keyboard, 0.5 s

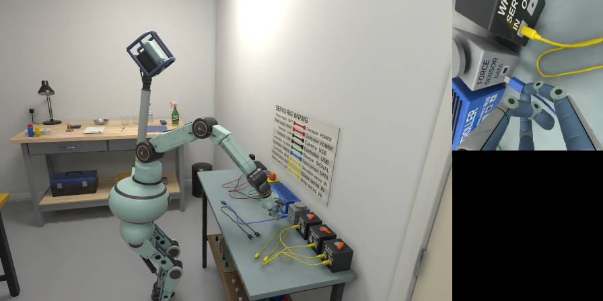R 283 747 1224, 50 86 10, -84 51 -17, 12, tips 0 28 100, 7 -2 141, -8 0 141. Base. Camera 795, 1 32 95, 100 -3 0

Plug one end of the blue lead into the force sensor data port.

> d10 f6 w2 e3 j6
